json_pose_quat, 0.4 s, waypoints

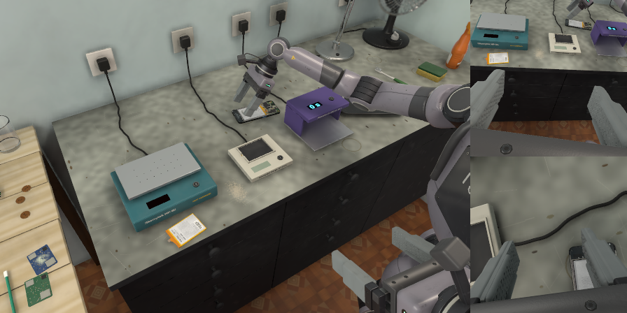R 526 -569 99, 50 21 -84, 41 -91 1, 70. L 361 79 337, 35 -82 -45, -93 -38 -3, 94. Camera 552 320 777, 0 -70 -72, -100 0 0
{"right": {"position": [0.526, -0.569, 0.099], "rotation": [0.054, -0.938, -0.202, -0.276], "gripper": 0.070}, "left": {"position": [0.361, 0.079, 0.337], "rotation": [0.283, 0.702, -0.482, 0.441], "gripper": 0.094}}

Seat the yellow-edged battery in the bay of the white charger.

{"right": {"position": [0.587, -0.417, 0.134], "rotation": [0.067, -0.930, -0.251, -0.261]}}
